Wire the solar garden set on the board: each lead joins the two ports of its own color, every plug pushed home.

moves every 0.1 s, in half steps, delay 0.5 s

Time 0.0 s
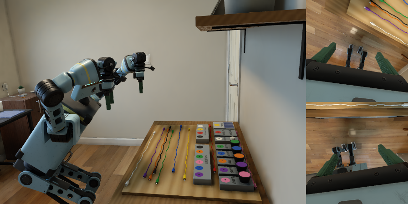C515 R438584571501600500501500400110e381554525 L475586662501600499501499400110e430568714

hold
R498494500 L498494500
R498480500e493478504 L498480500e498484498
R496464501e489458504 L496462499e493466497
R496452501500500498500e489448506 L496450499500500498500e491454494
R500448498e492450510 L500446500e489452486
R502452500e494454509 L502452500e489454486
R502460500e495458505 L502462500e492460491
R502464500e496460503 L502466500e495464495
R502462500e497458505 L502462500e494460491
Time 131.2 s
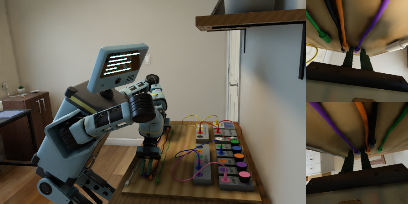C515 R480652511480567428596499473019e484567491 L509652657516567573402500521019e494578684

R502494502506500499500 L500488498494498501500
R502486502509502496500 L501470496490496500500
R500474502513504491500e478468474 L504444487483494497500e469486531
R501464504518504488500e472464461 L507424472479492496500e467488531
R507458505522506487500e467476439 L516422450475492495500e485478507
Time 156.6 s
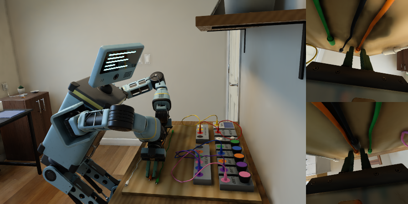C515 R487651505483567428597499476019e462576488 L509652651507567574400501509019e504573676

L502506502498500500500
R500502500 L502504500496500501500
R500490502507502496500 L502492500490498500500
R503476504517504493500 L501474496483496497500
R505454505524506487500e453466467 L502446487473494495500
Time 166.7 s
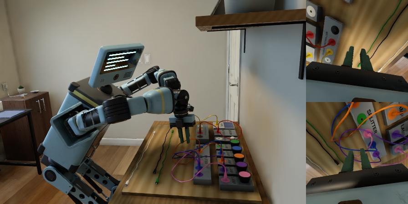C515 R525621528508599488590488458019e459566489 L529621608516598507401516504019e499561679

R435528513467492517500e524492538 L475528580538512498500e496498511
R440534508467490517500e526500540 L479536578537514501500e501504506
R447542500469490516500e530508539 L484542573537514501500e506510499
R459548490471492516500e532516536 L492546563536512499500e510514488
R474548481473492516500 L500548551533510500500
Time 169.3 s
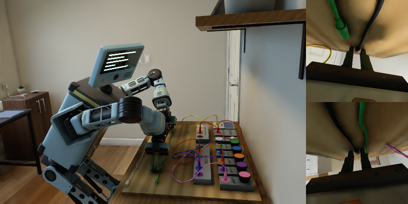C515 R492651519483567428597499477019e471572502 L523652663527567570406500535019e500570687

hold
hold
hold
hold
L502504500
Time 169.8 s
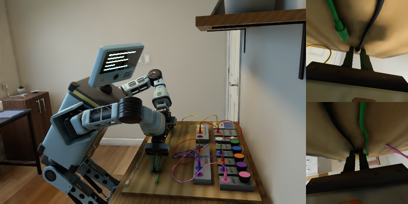C515 R492651519483567428597499477011e471572502 L522652663527567570406501535019e500570687

R500496500506502499500 L502498500494498501500
R500484502509502496500 L502486498488496500500e490500531
R503466504517504493500e473470475 L501468494480492500500e482502553
R504450507524506489500 L498454492473490499500e474492562
R509440513527508484500 L505446485467490498500
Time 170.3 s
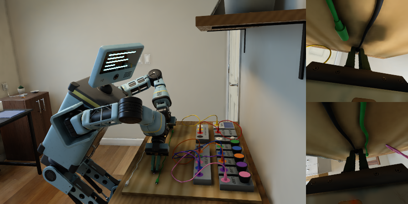C515 R492651519483567428597499477011e471572502 L522652663527567570406501535011e500570687

R515438515531508484500 L511442475465488501500
R527438521533508483500 L518444466464488501500e479500539
R534442526531510484500 L522450457464488501500e489512529
R544448534531510484500e482502479 L527458452463486499500
R550456537533508483500e493516483 L530462447463486499500
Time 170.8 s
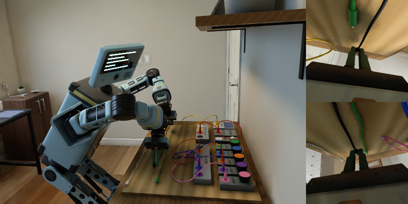C515 R493641520487580441596495472011e462565494 L523643661523580556404507528011e495568700

R555466540534508485500 L533466442463488499500
R560472543531508484500 L535470440463488499500
R562480547531508484500 L537476440464488501500
R565488548533508483500 L536478438464488501500
R567494548533508481500 L538480435463488499500
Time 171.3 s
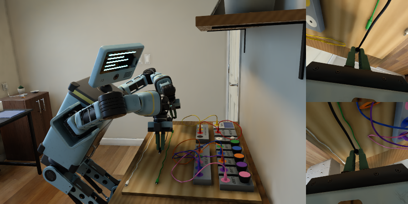C515 R501627527496594466592491463011e455562488 L528631651517594531402513514011e492568706

R567496548533508481500 L538484435463488499500
R567498548533508483500e515520505 L538488435463488499500e510512488
R567498548533508483500e516520507 L540490437463488499500e512516487
R567496548533510481500e516524507 L540492435461488500500e512520489
R567494550533510481500e518526509 L540498435461488500500
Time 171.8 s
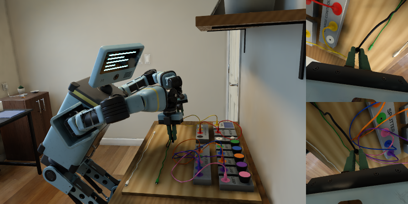C515 R518621539509600496588490453011e457566487 L538623634515599499401515497011e494570704

R565494550533508483500e518530509 L540500435463486499500
R565494548533508483500e518534509 L540504437463486499500
R559506541531508484500e516534507 L536512444465488499500
R550518535527506484500 L529518453467490498500
R531524522522506487500 L518522470473492499500
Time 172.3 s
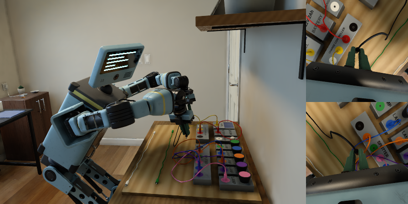C515 R536620552526593525582492443011e462572489 L548621616516593467402511481011e497574700

R512524510517504493500 L509522486482494500500
R500516502509502496500 L501516496490496500500
hold
hold
hold
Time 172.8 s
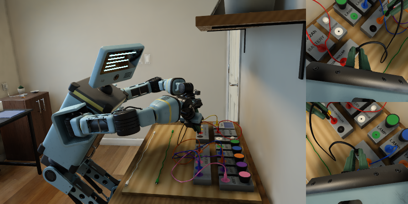C515 R552621564541578547577498436011e467581492 L558624601522578441405503468011e501583696

hold
R503512504 L505512503
R505524507 L509524504
R505536505 L507534503
R502542502 L502538500
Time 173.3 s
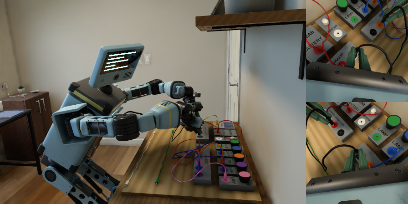C515 R552624564544574551576500435011e467585490 L558626600523574437406501466011e501587698

R500544500 L500540500
R500540500e500514498 L500538500e500512500
R500532500e500508500 L500532502e500508500
R500524500 L500524500
R500518500 L500520500
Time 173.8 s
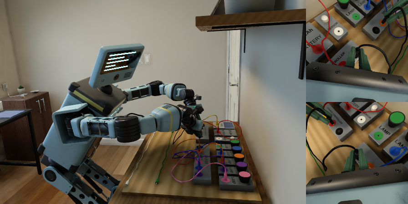C515 R553631565544574551576500435011e468589491 L560633600523574437406500466011e501591698

R500514498 L500516500
R500510498 L500510500
R498512498500500500500 L500510500
L500510500
hold
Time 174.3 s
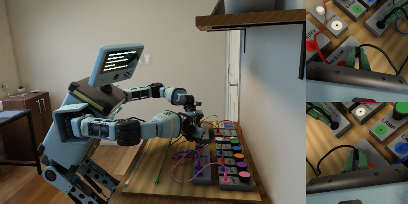C515 R553639565544574551576500435011e468592491 L560641601523574437406500466012e501594698

hold
L498522502
L499532504
L499536504
L499540506
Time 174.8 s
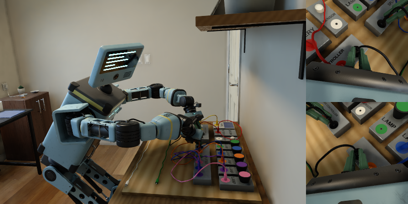C515 R553640565545573551576499435011e468593490 L560642601524574436406501466011e501595698

R500514498 L499538504
R498518498
R497526496 L498524502
R497532496 L500514500
R497536495 L500508500
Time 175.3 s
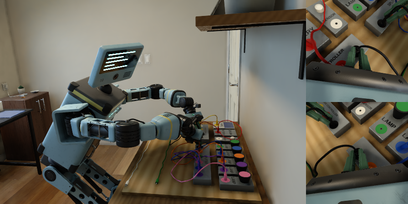C515 R553640565545573551576499435011e468593490 L560643601525572435406501466011e501596699

R497534496 L500504500
L500502500
L500500500
R498520498
R498510500
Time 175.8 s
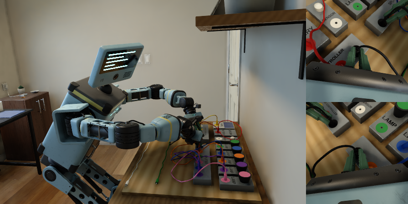C515 R553642565546572552576499435011e467595490 L560643601524573436406501466011e501596698

R498504500
R500500502
R500498502
hold
hold
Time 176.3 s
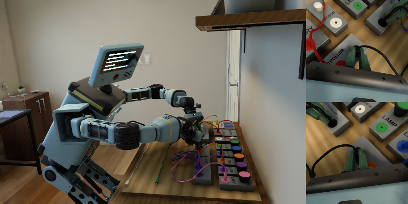C515 R553642565545573552576499435011e467595490 L560643601524574437406501466011e501596698

hold
L500498500
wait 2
L498510502e498496502
L499522504
L497530507
L497536507
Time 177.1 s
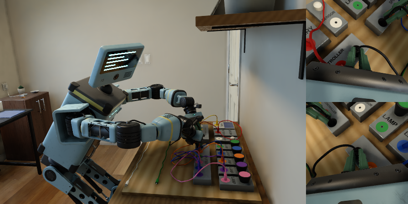C515 R553642565544574551576500435011e468594491 L560643601523574437406501466011e501596698

L497538507
L497536507
L499524504
L500512502
L500504500
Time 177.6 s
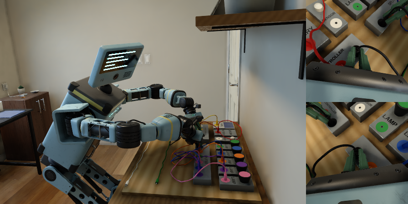C515 R553642565544574550576499435011e468594491 L560643601525572435406501466011e501596699

L500498500
hold
hold
R498508498
R495518497
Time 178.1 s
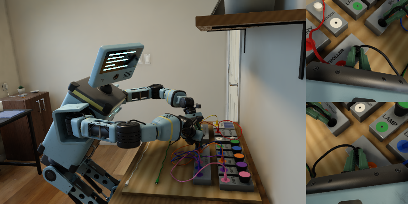C515 R553642565544574551576499435011e468594491 L560643601523573436406501466011e501596698

R495526497e497506496
R495534495
hold
R495532495
R496522499
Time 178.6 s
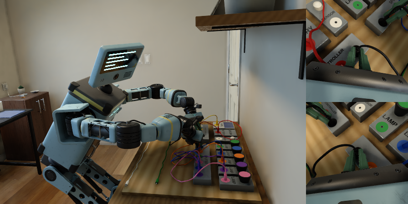C515 R553642565545573551576499435011e468594491 L560643600523574437406500466011e501595698

R498510500
R498504500
R500500502
hold
hold
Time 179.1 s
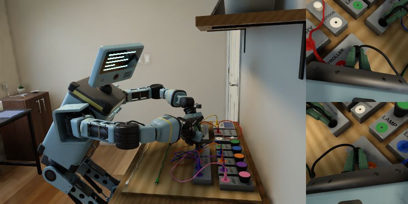C515 R553642565546572552576499435011e467595490 L560643600523574437406501466011e502596698

R500500500500500500510 L500498500500500500510
R500500500500500500508 L500498500500500500508
hold
R500500500
R497496496 L498498502
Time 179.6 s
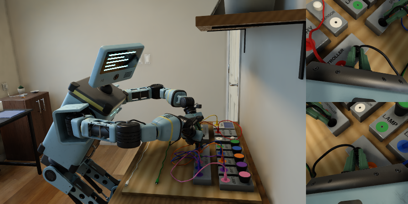C515 R553642565544574551576500435011e468594491 L560643600523574437406500466011e501596698

R492488491 L497492507
R484480483496498501500 L493484516504502499500
R474472475489496506500 L488478523513504502500
R467466466480494510500 L483472526523506502500
R460464461470492514500e489446498 L477468527531508504500e502446487
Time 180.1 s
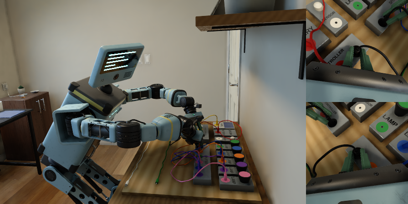C515 R553642565544574551576500435019e468594490 L560643601523574437406500466019e501595698

R455466458467490517500e490444502 L473466526537510503500
R453468456465490517500e491448504 L468466525537510503500
R450472455465490517500e488454502 L465470521538508505500
R450472455467490517500e489454504 L463468520538508505500
R447474451467492517500e486460501 L461470518540510504500
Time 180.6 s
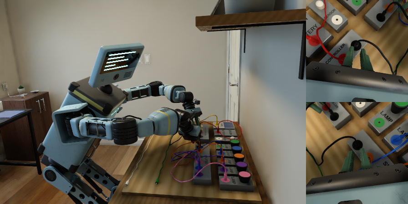C515 R547635559539581544578496438019e465589488 L557637606521581446405504470019e501591699

R443480452465492517500 L457474519539510502500
R443488450465490517500 L455482519537510503500
R443494450465490517500 L453490520538510505500
R443502450467490517500 L451498520538510505500
R443508450467490517500e490480500 L451508518537510503500
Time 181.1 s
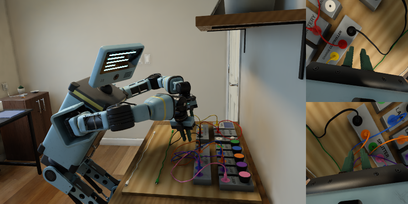C515 R532626545520597515585490448019e461573488 L546627613514597479402510482019e500574692

R445512450465490517500e487480498 L453516520537508503500
R445514452465490517500e494488501 L455520521538508505500
R447520451467490517500e496492501 L459526520538510505500
R449524451467492517500 L464528522537510503500
R454528452464492515500 L468532525537510503500e505498452
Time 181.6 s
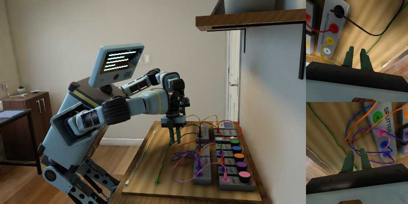C515 R518625533507599487590489459019e458568487 L535625618511599510401512494019e500567685

R458532453465490517500 L475536527538510505500
R464536454467490517500 L485538527538508505500
R475538458467490517500 L493536528537508503500
R485534468470492514500 L501528524533508504500
R492524479476494511500 L502518518527508503500
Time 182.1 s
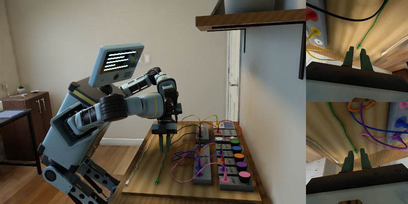C515 R503630519494590456595491470019e456565487 L523631624511590543401509506019e501564675

R495516487483496507500 L500510510518506500500
L501504504508502500500
hold
hold
hold
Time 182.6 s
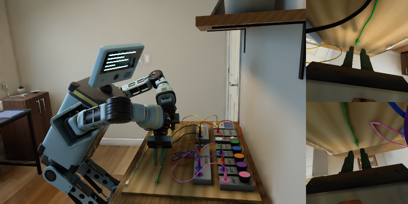C515 R496639509488571431598498480019e461568490 L521640631512571569401502516019e503568663

R500508492 L500508510
R498516480500502500500 L502518522500502500500
R496528468500504502500e493510485 L506530538e503506524
R494534460500504500500 L507538545500502500500
R493534465500504500500 L508536539500502500500
R493530475 L506530527500502500500
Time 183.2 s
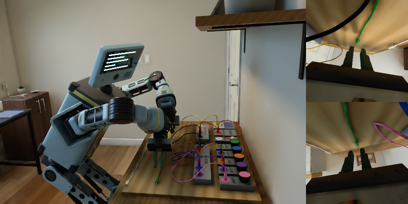C515 R496641507487567427598499481019e463569492 L521641632514567573402501518019e503570661

R495524487 L503522514
R499518494 L501518506
R500510498 L500510502
hold
L500506500
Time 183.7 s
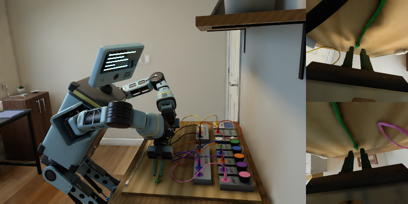C515 R495648499484567428598499478019e461573488 L523649641515567573402500519019e504572667

hold
R500504500500500500481 L500506500498500500481
hold
hold
L502506500
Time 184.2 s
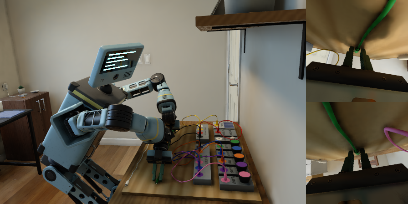C515 R494651497484567427598499478019e461575487 L523652643515567573402501520019e505574668

R502502500502500500500 L502504500
R502496502506502499500 L502492498494498499500
R502484502511504496500 L501478496485496497500
R503466504518506490500 L503454493477492496500
R504454509524506487500 L504436487473490495500e481458547
R509450513530508486500 L513426475468488494500e478456541
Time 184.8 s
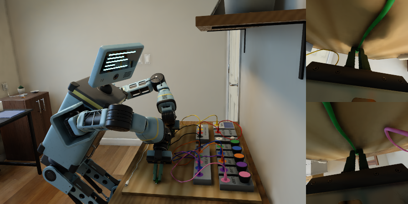C515 R494651497484567427598499478011e461575487 L523652643515567573402500520011e505574668

R518448517531508484500 L523426463464488495500e480466535
R529448521533508483500e466502472 L533432451464488495500e486478521
R536452527533508483500 L542442443464486495500e493486505
R538460529534510485500 L548454435464486493500e499494494
R546462534531510484500 L551462429464488493500e503500485
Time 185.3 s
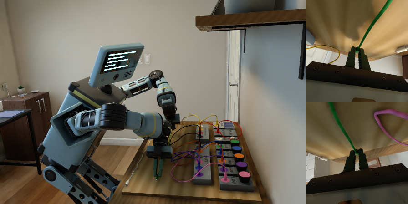C515 R495644499487579440596495473011e452571480 L524641640513579560401507513011e501566678

R550468535531508484500 L553472426464488493500e506508480
R552472536533508483500 L556480423464488493500e509512474
R553474538533508483500 L558488421464488493500
R555476540533508483500 L559494419462488493500
R557480542533508483500 L560498421462488493500
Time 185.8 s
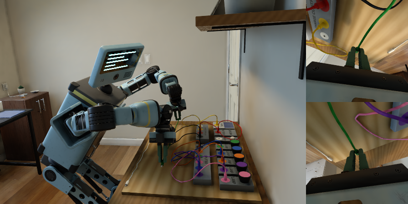C515 R504631506497595468592491463011e446570476 L534625625512594532401514497011e500562679

R557484542533510483500 L560500421464488493500
R557486540533510483500 L560500421464486493500e511526461
R557490540533508483500 L560500421464486493500e508526460
R559492541533508483500 L560498421464488493500e506528458
R559494541533508481500 L560498421464488493500
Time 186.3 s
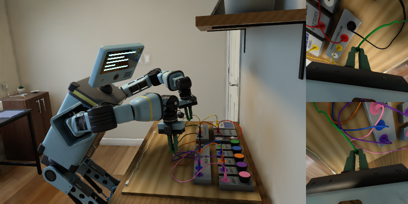C515 R517624515509599495588490454011e447571476 L548621606515599503403515482011e502567672

R559498541531510482500 L560498421464488493500
R557502540531510484500 L558502421464488493500
R550512535532508485500e513526504 L553512430464488493500
R540520527528506486500e505532497 L545524442468488492500
R524522516520506488500e498532490 L527528462475490495500
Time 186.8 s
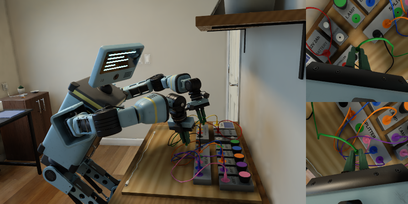C515 R532620526525594524583493444011e451576477 L564620585521594473407511466011e505574661

R509520506515504491500e489524488 L511528482483494497500
L503518495491498498500
hold
R500500502500500500500 L498502500
hold
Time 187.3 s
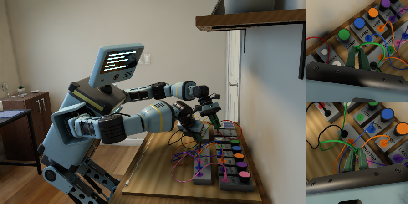C515 R547622536540579547577498436011e455584478 L578622565531579447412503453011e505585647

hold
L500500500
hold
hold
hold
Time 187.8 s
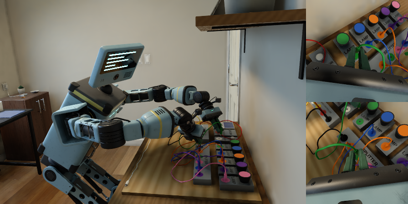C515 R548624537544574551576499435011e454587477 L580626563534574442413500450011e506589649

R502500489
R502506479
R502528481
R502550491
R502556498
R500548500
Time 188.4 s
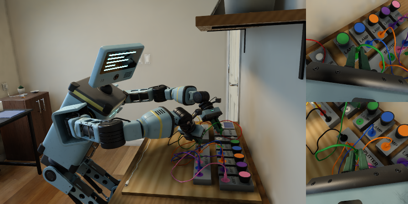C515 R548624536544574551576499435011e454587477 L580626563534574442413500450011e506589649

R498536500
R498526500 L500502500
R497514507 L498512500
R496504513e505494503 L494524501
R497500515e500490502 L496534501
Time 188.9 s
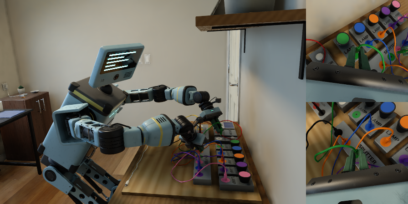C515 R549635534544574551576499435011e453593476 L580626563534574442413500450011e506589649

R497498515 L500540502
R498500511 L500540498
R497502507 L500542500
R498498502 L500532500
L500524500
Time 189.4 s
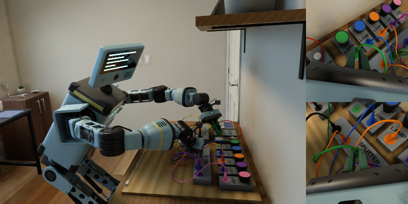C515 R548639536544574551576499435011e454593476 L579631563534574442413500450011e506591650

R500502500 L500516500
R500508500 L500514500
R500512500 L500512500
R498512500 L500512500
hold
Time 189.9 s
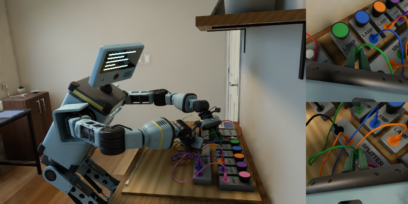C515 R548639538544574551576499435011e454593476 L579640563534574442413500450011e507596650

hold
L498522502
L497534505
L497540505e500510502
R500508500 L497544505
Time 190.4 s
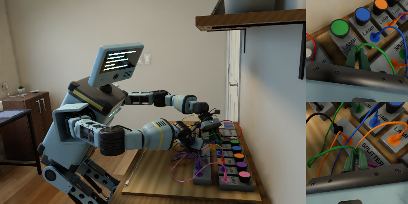C515 R548640537545573551576499435011e454594476 L579642563534573441413501450011e507598651

R498512498
R498516498
R498524498 L498524502
R497530496 L498512500
R495536497 L500506500
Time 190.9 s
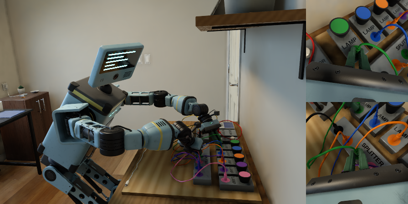C515 R548640537545573551576499435011e454594476 L579644563535571440413501450011e507598652

R495536497 L500502498
R495536497 L500500498
R495534497 L500498498
R496522499
R498510500e505488505
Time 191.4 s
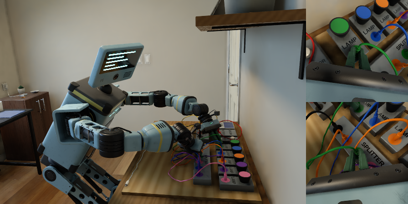C515 R548642537546572552576499435011e453596476 L579644563535573441413501450011e507598651

R498502502
R498498502
R498496502
hold
hold
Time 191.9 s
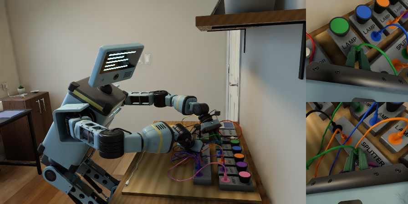C515 R548642537546573551576499435011e453595476 L579644563534574442413501450011e507598650

R498496502500498500510 L500498498500500500510
R498496502502498500508 L500498498500500500508
hold
hold
R499496496 L497496507
R492488491 L493486514
